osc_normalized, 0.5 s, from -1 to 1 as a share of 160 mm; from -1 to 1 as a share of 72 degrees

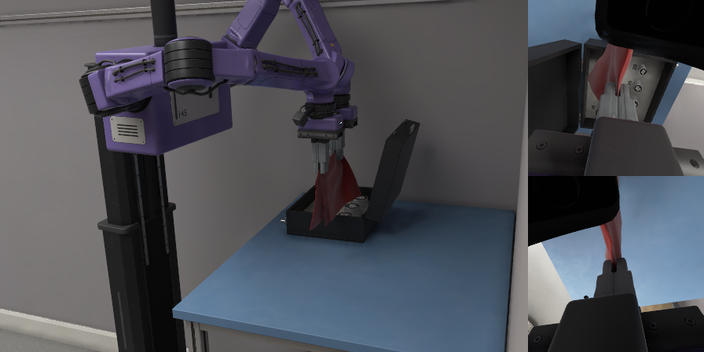R 473 7 229, -1 0 -100, 99 11 0, 4. L 459 131 228, 0 -1 -100, -99 -11 0, 4. Base. Camera 1042 -1202 608, -49 82 -28, 86 50 -5

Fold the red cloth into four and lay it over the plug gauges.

[0.107, 0.665, -0.017, -0.001, 0.004, 0.007, 0.89, 0.103, 0.671, -0.012, 0.000, 0.003, 0.011, 1.00, 0.000, 0.000, 0.000]
